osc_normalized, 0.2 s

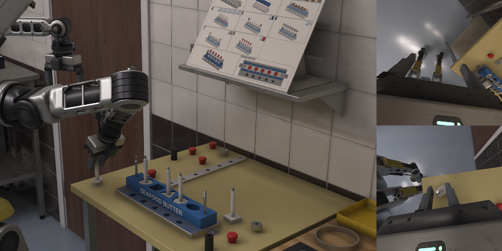R 277 -242 67, 18 49 -85, 94 -35 0, 30. L 401 -48 248, 0 0 -100, 0 -100 0, 110. Base. Camera -1106 -1205 757, 86 40 -32, 43 -90 0

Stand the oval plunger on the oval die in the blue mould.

[0.005, 0.014, -0.026, 0.000, 0.000, 0.000, 0.46, 0.000, 0.000, 0.000, 0.000, 0.000, 0.000, -1.00, 0.000, 0.000, 0.000]
